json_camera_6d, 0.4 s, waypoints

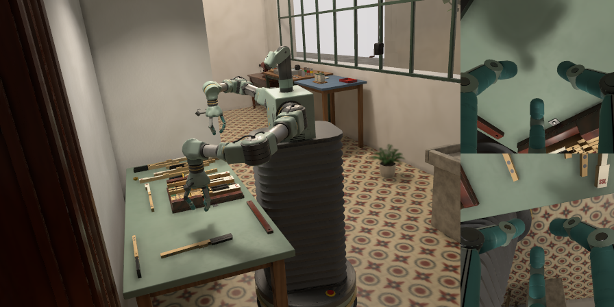R -78 -125 2157, 12 94 31, 45 -33 83, 32, tips 0 -24 147, 20 12 147, -21 12 146. L -116 210 1548, 10 95 30, -99 13 -7, 50, tips 0 33 147, 29 -16 147, -29 -17 147. Base. Camera 771, -12 -94 -31
{"right": {"position": [-0.078, -0.125, 2.157], "rotation": [-0.885, -0.046, 0.464, 0.452, -0.332, 0.828], "gripper": 0.032, "thumb": [0.000, -0.024, 0.147], "index": [0.020, 0.012, 0.147], "middle": [-0.021, 0.012, 0.146]}, "left": {"position": [-0.116, 0.210, 1.548], "rotation": [0.102, 0.295, -0.950, -0.989, 0.129, -0.066], "gripper": 0.050, "thumb": [0.000, 0.033, 0.147], "index": [0.029, -0.016, 0.147], "middle": [-0.029, -0.017, 0.147]}, "base": [0.000, 0.000, 0.000]}

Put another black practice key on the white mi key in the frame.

{"right": {"position": [-0.078, -0.125, 2.157], "rotation": [-0.885, -0.046, 0.464, 0.452, -0.331, 0.828], "gripper": 0.032, "thumb": [0.000, -0.024, 0.146], "index": [0.021, 0.012, 0.147], "middle": [-0.021, 0.012, 0.147]}, "left": {"position": [-0.095, 0.230, 1.513], "rotation": [0.727, 0.127, -0.675, -0.677, 0.298, -0.674], "gripper": 0.050, "thumb": [0.000, 0.032, 0.147], "index": [0.029, -0.017, 0.147], "middle": [-0.029, -0.017, 0.147]}, "base": [0.000, 0.000, 0.001]}
